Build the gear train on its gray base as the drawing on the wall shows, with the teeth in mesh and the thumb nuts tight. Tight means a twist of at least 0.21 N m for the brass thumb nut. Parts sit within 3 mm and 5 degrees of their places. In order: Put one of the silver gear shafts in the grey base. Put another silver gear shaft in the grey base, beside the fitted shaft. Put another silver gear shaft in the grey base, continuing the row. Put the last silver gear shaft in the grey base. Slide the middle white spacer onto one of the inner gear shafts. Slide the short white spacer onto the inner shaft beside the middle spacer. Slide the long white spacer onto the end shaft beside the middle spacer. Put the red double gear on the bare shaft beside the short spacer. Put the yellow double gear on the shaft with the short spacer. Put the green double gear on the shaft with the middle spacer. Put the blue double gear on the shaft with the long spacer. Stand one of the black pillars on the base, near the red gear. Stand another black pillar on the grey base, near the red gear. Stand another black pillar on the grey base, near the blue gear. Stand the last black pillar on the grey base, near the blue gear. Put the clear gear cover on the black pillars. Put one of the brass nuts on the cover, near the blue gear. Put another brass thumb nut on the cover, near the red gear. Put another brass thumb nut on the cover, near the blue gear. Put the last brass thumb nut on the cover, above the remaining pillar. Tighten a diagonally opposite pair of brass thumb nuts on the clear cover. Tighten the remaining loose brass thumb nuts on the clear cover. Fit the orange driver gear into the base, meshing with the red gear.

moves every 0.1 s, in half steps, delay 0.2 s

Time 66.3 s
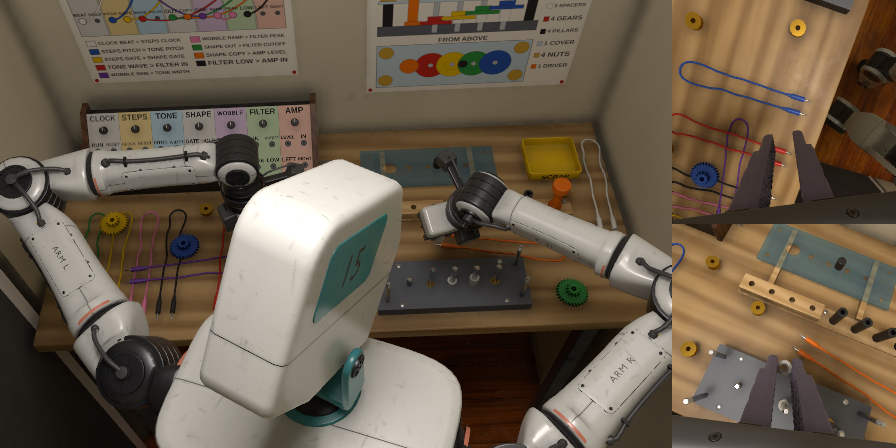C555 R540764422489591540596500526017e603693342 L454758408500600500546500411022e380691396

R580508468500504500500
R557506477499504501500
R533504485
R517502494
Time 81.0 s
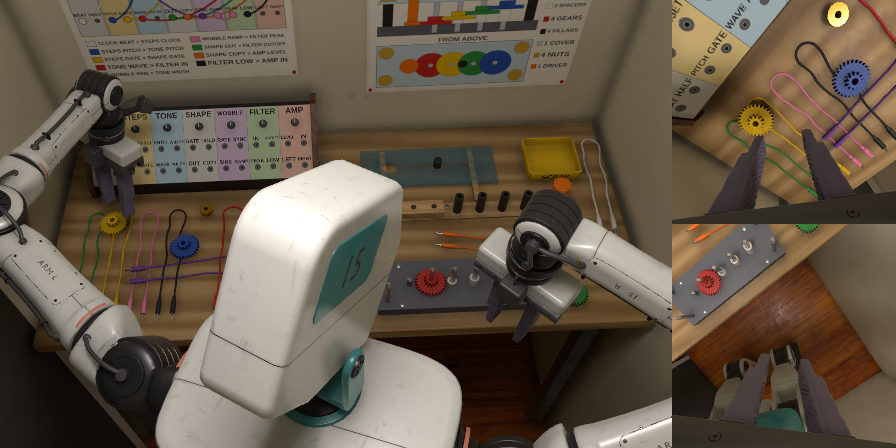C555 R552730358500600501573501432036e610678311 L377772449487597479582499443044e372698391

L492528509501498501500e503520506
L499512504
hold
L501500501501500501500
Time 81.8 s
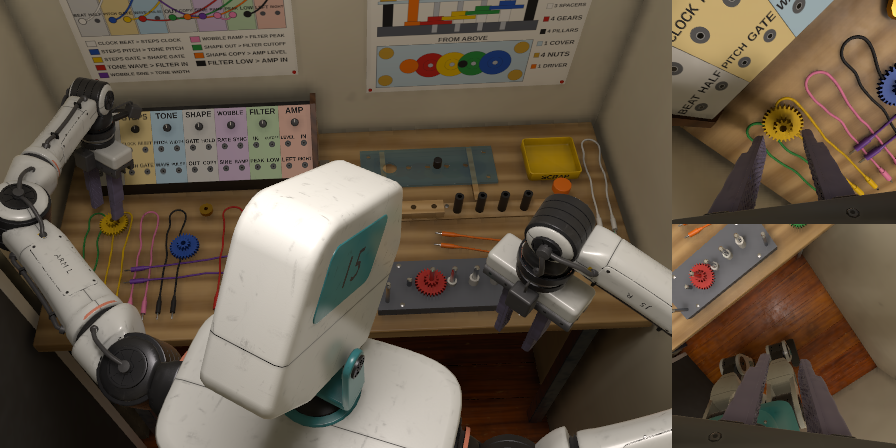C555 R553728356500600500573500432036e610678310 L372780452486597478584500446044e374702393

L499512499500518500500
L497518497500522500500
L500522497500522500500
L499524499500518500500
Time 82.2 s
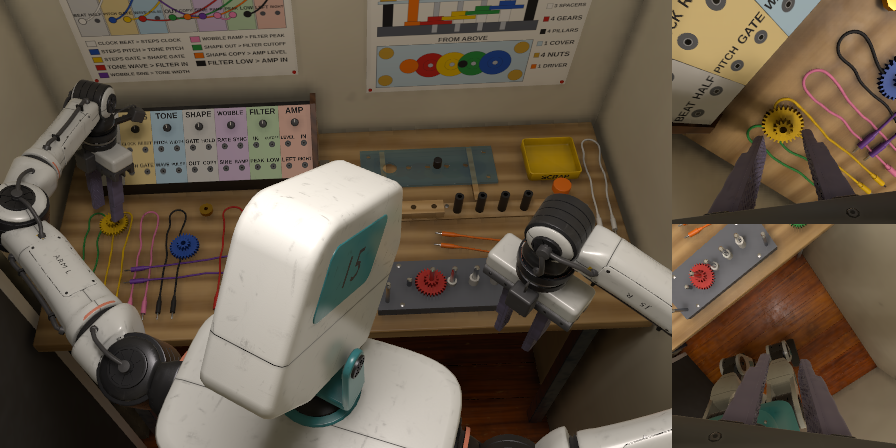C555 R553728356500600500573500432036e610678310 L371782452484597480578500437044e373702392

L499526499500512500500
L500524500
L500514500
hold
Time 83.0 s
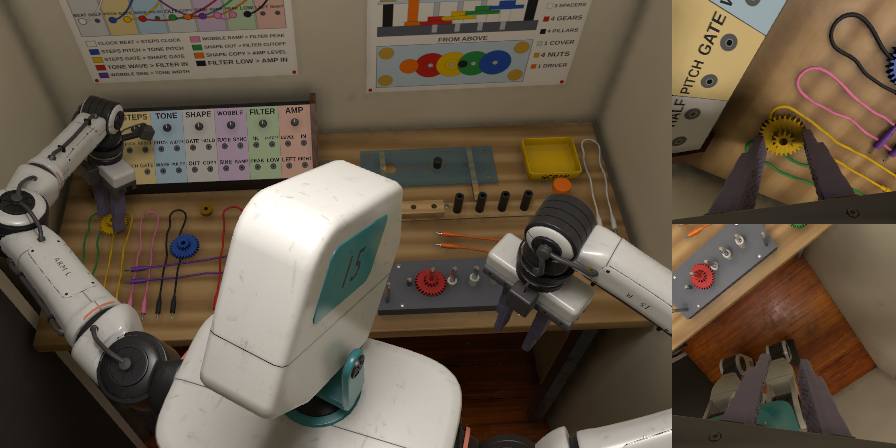C555 R553728356500600500573500432036e610678310 L371789451481597482570500428044e372704392

L501500501
hold
L499500499500500500472
hold
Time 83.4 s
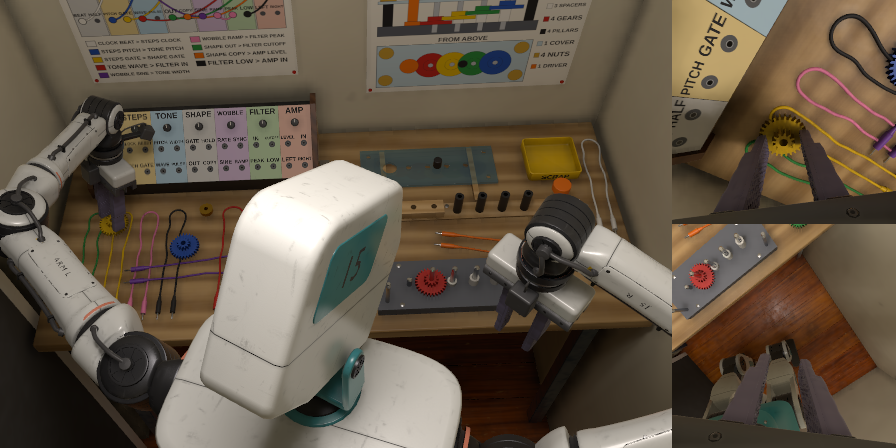C555 R553728356500600500573500432036e610678310 L371789452482597482570500428026e372704392

L500500500
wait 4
L503480500
L507456498500496500500
L528436493500490500500
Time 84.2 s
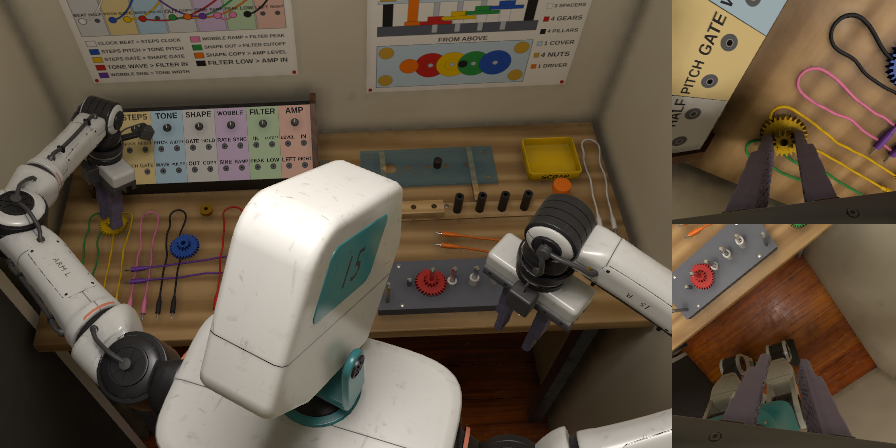C555 R553728356500600500573500432036e610678310 L372787451482597482570500428025e372704392

L551428487500488500500
L574436482499486501500
L590452477497482500500
L601466477499482499500
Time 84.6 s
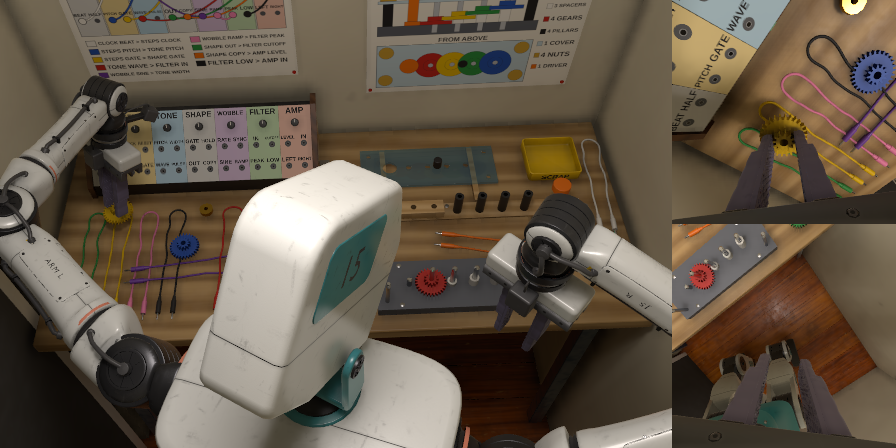C555 R553728356500600500573500432036e610678310 L382773449483597481576501435025e371700390

L604476474499482499500e522482518
L604482474499480499500e526478519
L605488475499478499500
L608492475499480499500
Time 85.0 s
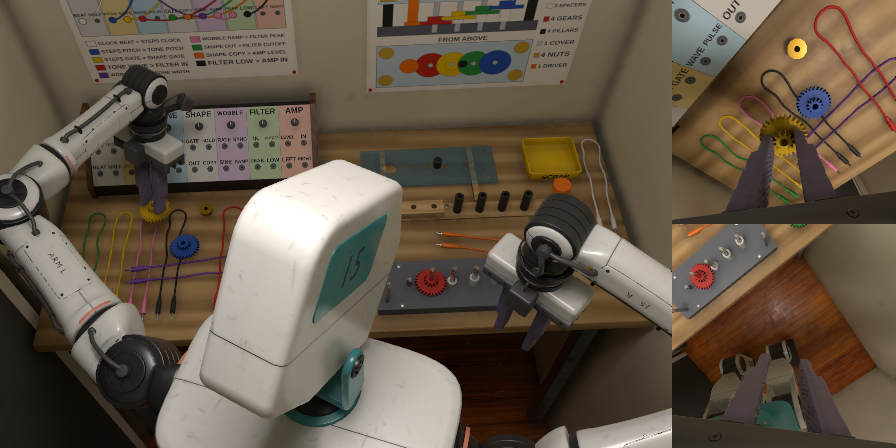C555 R553728356500600500573500432036e610678310 L405766443486597479585501447025e376696394

L607496474499480499500
L607496474500478497500e540484524
L605496475500478497500
R500500500 L605494475499478499500
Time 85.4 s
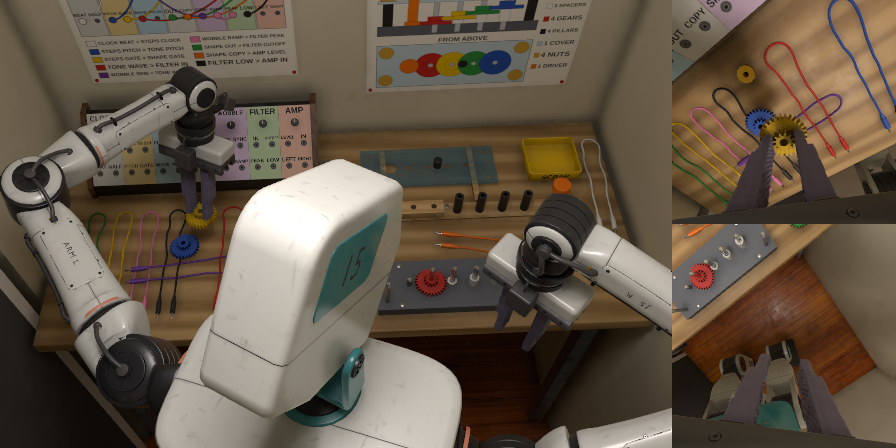C555 R553728356500600500573500432036e610678310 L429765437489597476592500461025e384693399

L608496475499478499500
L607496477501476499500
L605496475501476499500e557486521
L607496474499478499500e564486519
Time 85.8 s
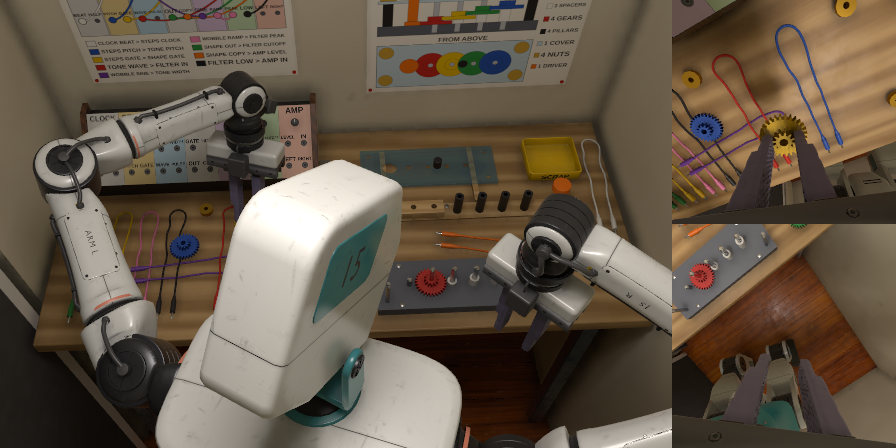C555 R553728356500600500573500432036e610678310 L453764432494597475598501478025e396691405

L607496477499478499500e568488518
L607496477501478499500
L605496475501478499500
L605496475500478497500
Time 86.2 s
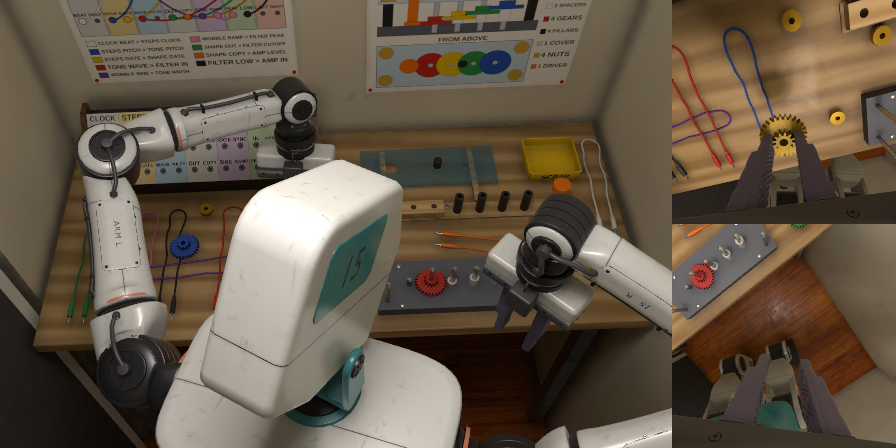C555 R553728356500600500573500432036e610678310 L477763426498597474600501495025e412688409

L607494477500480497500
L605496478500480500500e581494499
L607496477500480500500e583494493
L605496475501480499500e583500490
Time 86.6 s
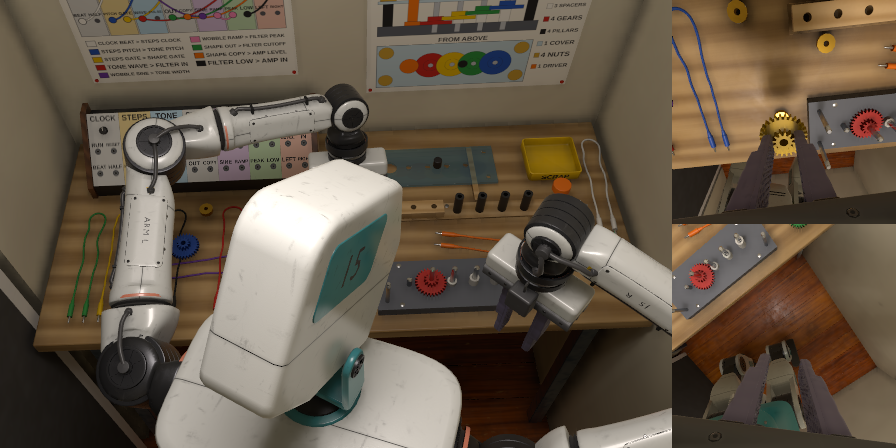C555 R553728356500600500573500432036e610678310 L500762421502596474599501511025e430688410

L605496475501482499500e583504485
L607496477501482499500e586508479
L604500477501482499500e587514475
L594512479501486499500e583520470
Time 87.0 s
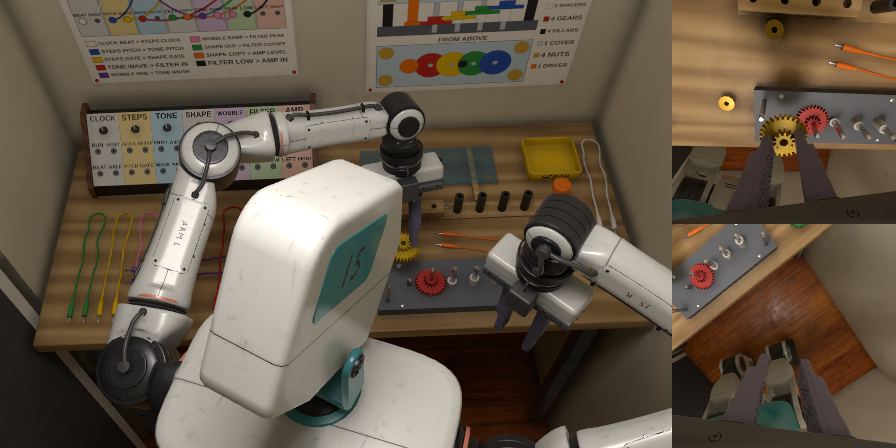C555 R553728356500600500573500432036e610678310 L524761415506597475597501526025e450689407

L582524483500488497500e571524471
L552528491500490497500e543524483
L521528498501494499500
L504516501
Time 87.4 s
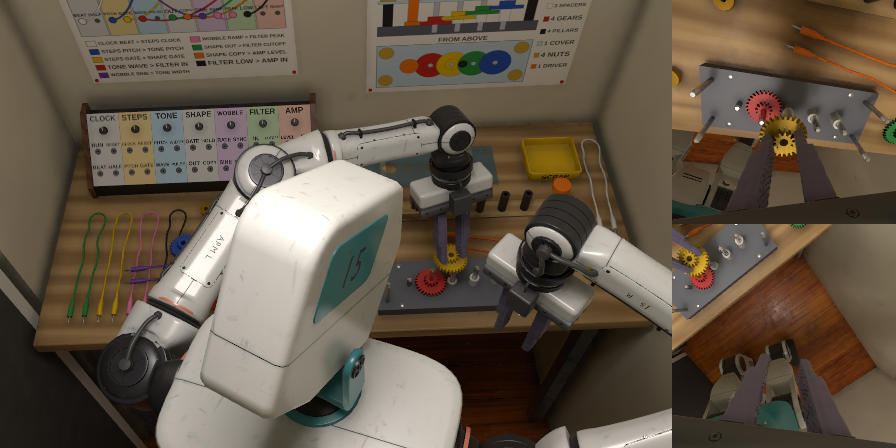C555 R553728356500600500573500432036e610678310 L541765411509596475594501535025e466694401

hold
hold
L500508500
L500516500
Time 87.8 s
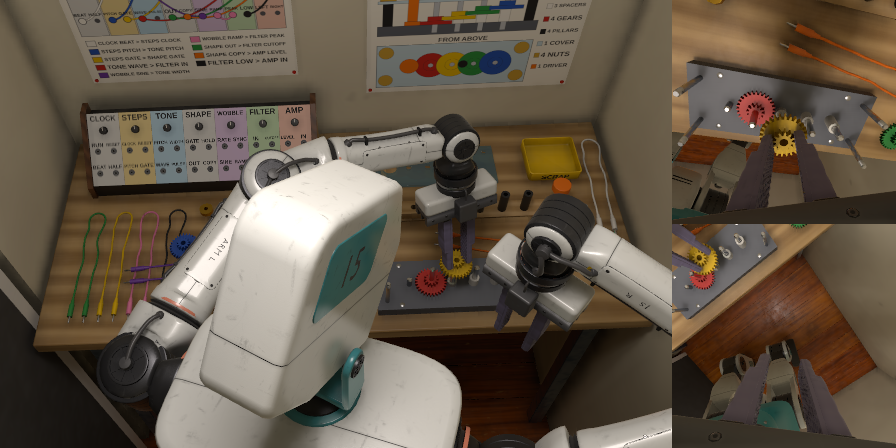C555 R553728356500600500573500432036e610678310 L542768411510597476593500536025e466695401

L500520500
L500520500
L499524499
L500528500
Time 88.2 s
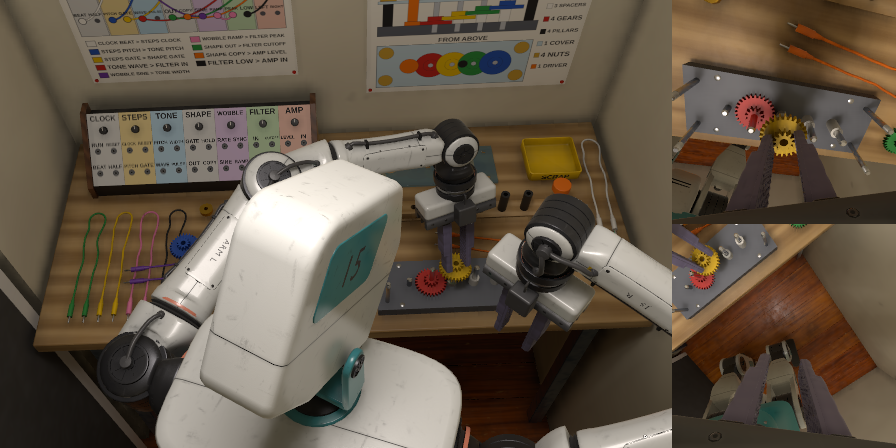C555 R553728356500600500573500432036e610678310 L542772411509597476593500536025e466698401

L499530501
L500530500
L500526500
L500520500
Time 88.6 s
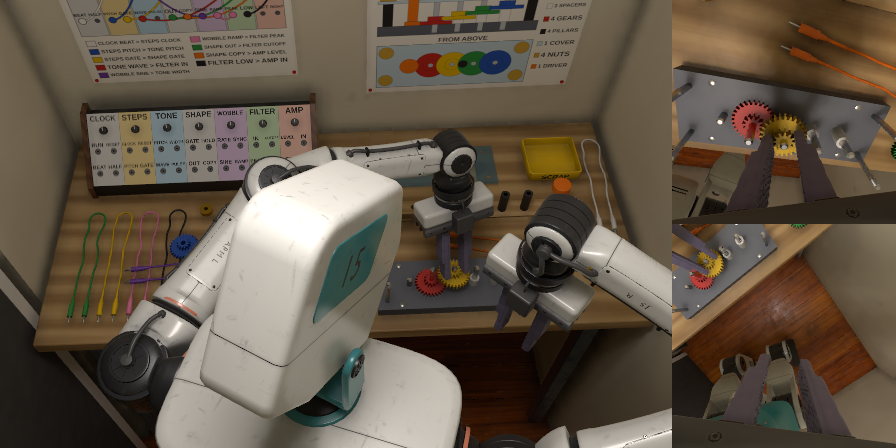C555 R553728356500600500573500432036e610678310 L542778411509597476593500536025e466701402

L500512500
hold
hold
L500500500500500500510
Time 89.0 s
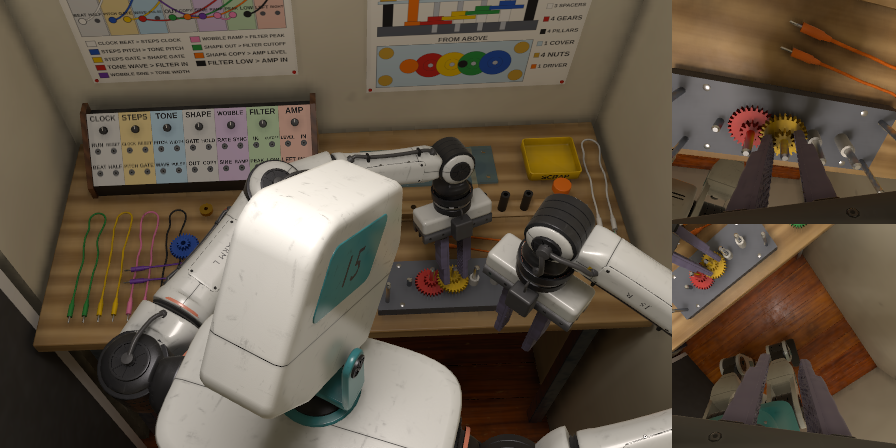C555 R553728356500600500573500432036e610678310 L542781411509597476593500536025e466703402

hold
hold
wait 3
R506506505 L500490500
R516516518 L500474500
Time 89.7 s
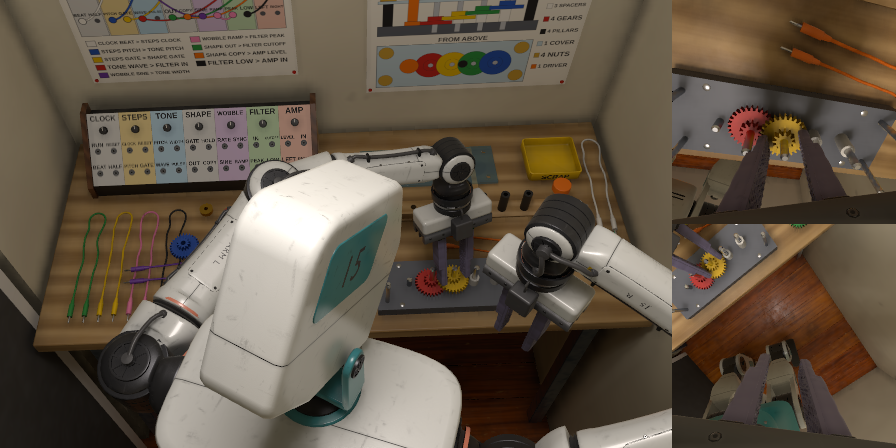C555 R553728356500600500573500432036e610678310 L542781411509597476593500536035e466703402

R529532533500500500509 L499456501e498468496
R543548551 L497442500
R553558561 L482442499501500501500
R556560563 L450456497503500503500
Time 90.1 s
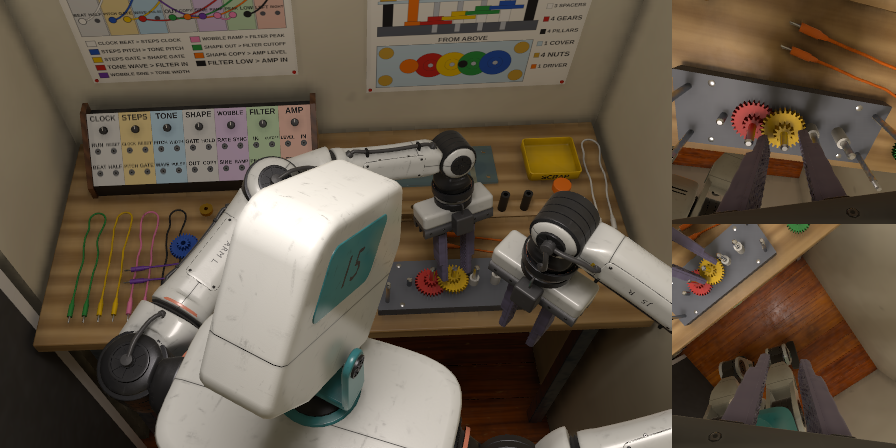C555 R558733361500600500573500432036e612683312 L542774411509597476593500536035e465697401

R554560565e505524515 L423472497506500503500
R554560565e502518518 L407482497506500503500
R557560565e499518524 L401488498506500503500
R557562565 L399492496507500504500
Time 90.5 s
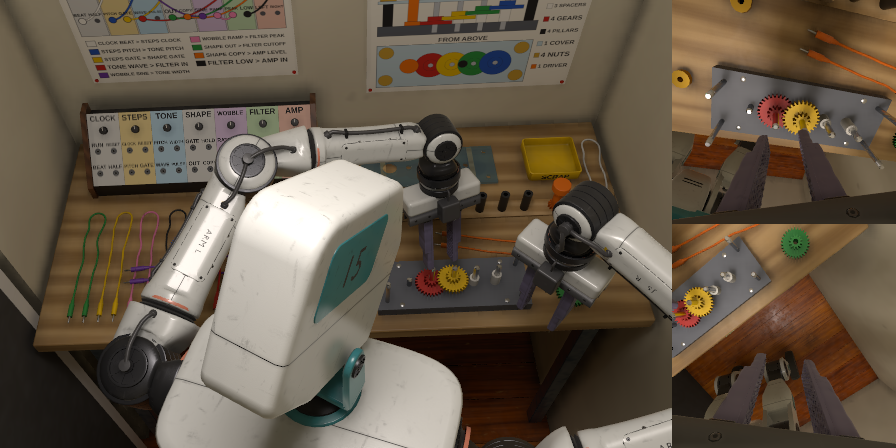C555 R570747375499600499573500432045e613689315 L529765410508598480593499536035e449687406

R554562565 L399492496507502504500
R554560565 L398492498507502504500e412468494
R556560566 L398492498507500507500
R556560566 L399492496507500507500
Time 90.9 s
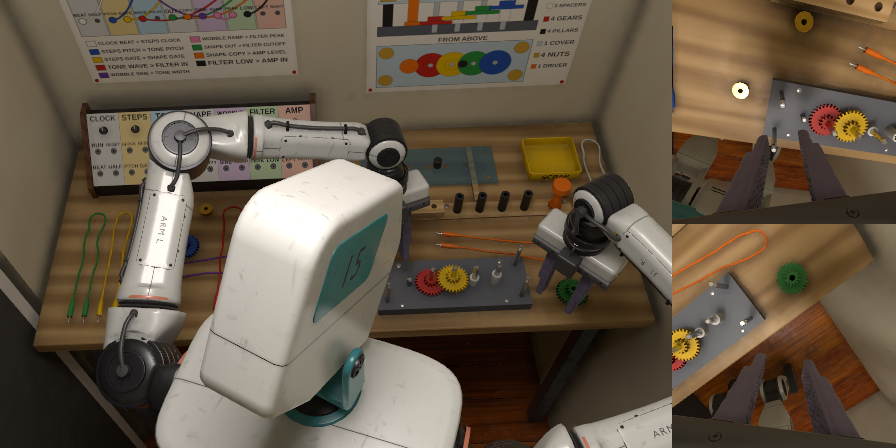C555 R583761390499600499573500432045e613693322 L507763410507599486594499535035e427679407

R552558562 L398492498507500504500
R546556557 L398490498507500504500
R532548541 L398490498507500507500e416490470
R519536523 L398492498507500507500e415494465
